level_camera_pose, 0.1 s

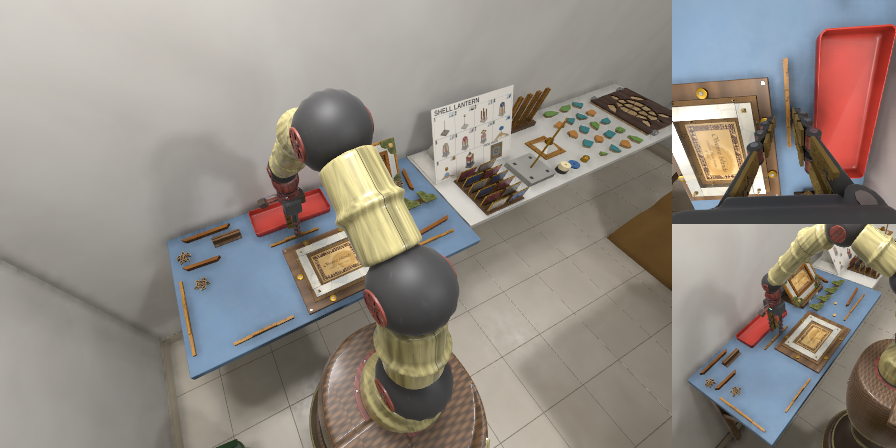R -139 823 573, 1 100 -1, -41 1 91, 28. Base. Camera 899, 0 81 58, 100 0 0
R465706393501600499459501591028 B500500500

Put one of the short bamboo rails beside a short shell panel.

R463709394500600500459500591028
